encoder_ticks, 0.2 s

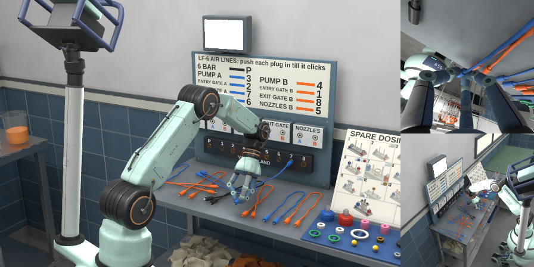R joints -2 37 79 -8 86 78, 433 -16 913, -53 -15 -84, 29 -96 -1, 4, tips 0 -22 144, 2 1 146, -7 -1 148. Torso joints 230. Base. Camera -728 -995 1677, 67 67 -32, 70 -71 -3
2024,2474,2952,1959,3025,2937,4,0,-22,144,2,1,146,-7,-1,148,230,0,0,2048

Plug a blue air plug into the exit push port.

2028,2402,2987,1969,3000,2750,38,0,6,129,-34,-20,107,34,-20,107,230,0,0,2048
